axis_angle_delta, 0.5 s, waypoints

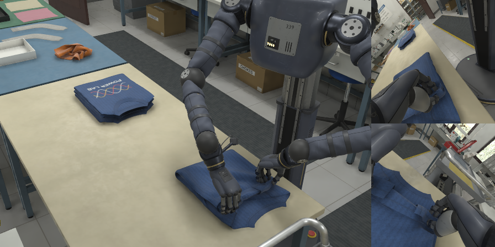R 529 96 840, 0 -1 -100, 22 98 0, 13, tips 16 35 123, 21 62 127, 2 64 127, -14 64 124, -31 67 112. L 329 138 839, 0 0 -100, 22 98 0, 10, tips 15 -37 123, 21 -61 126, 2 -63 126, -14 -66 124, -30 -66 112. Base. Camera 1375 626 1783, -64 -55 -54, -65 76 0

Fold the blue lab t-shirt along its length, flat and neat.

right position: 0.4 1.8 0.6; rotation: 0.78 0.63 0.03 0.5; gripper: 6.1; thumb: 0.0 -2.6 0.0; index: -0.1 2.3 -0.2; middle: 0.1 2.1 -0.2; ring: 0.1 2.2 -0.2; little: 0.3 2.0 -0.3
left position: 0.4 1.8 0.5; rotation: 0.00 -0.06 1.00 0.5; gripper: 6.1; thumb: 0.0 2.9 0.1; index: -0.1 -2.3 -0.1; middle: 0.2 -2.3 -0.1; ring: 0.2 -1.9 -0.2; little: 0.3 -2.0 -0.3
base: 0.0 0.0 0.0
